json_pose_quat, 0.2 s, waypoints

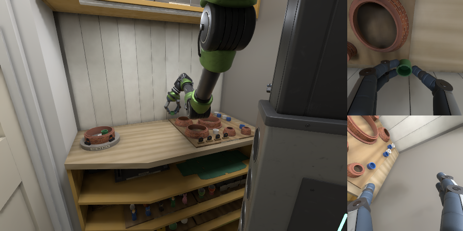R 531 12 1048, 86 38 -35, 42 -12 90, 126, tips 0 -75 146, 12 74 147, -12 74 147. L 571 578 903, 17 14 -97, -64 76 0, 25, tips 0 21 145, 12 -20 147, -12 -21 146. Base. Camera -436 171 1239, 88 35 -32, 37 -93 0
{"right": {"position": [0.531, 0.012, 1.048], "rotation": [0.240, 0.543, 0.617, 0.517], "gripper": 0.126, "thumb": [0.000, -0.075, 0.146], "index": [0.012, 0.074, 0.147], "middle": [-0.012, 0.074, 0.147]}, "left": {"position": [0.571, 0.578, 0.903], "rotation": [0.106, -0.341, 0.933, 0.038], "gripper": 0.025, "thumb": [0.000, 0.021, 0.145], "index": [0.012, -0.020, 0.147], "middle": [-0.012, -0.021, 0.146]}, "base": [0.000, 0.000, 0.000]}

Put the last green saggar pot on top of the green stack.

{"right": {"position": [0.532, 0.012, 1.048], "rotation": [0.240, 0.544, 0.616, 0.517]}, "left": {"position": [0.511, 0.612, 0.908], "rotation": [0.105, -0.344, 0.932, 0.039], "gripper": 0.010, "thumb": [0.000, 0.015, 0.143], "index": [0.012, -0.014, 0.145], "middle": [-0.012, -0.017, 0.145]}}
